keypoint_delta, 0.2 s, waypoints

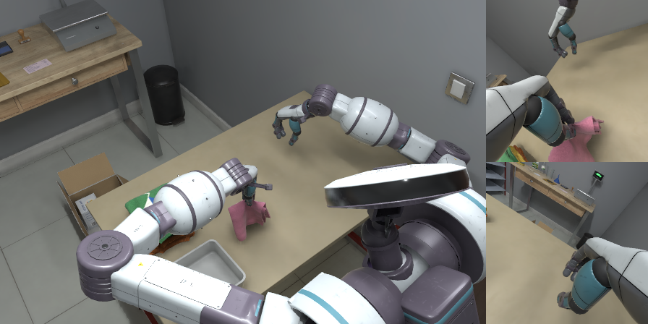R 103 1139 1276, -10 99 -4, -68 -4 73, 35, tips 22 30 153, 30 86 154, 6 86 155. L -38 1141 990, 0 100 1, -12 1 -99, 0, tips 23 -39 154, 30 -59 153, 6 -58 154. Base. Camera 1307, -4 70 71, 100 5 0

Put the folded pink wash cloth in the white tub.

R500500500t500500500i500500500m500500500 L502501483499499500504499499t500479494i500508496m500503498
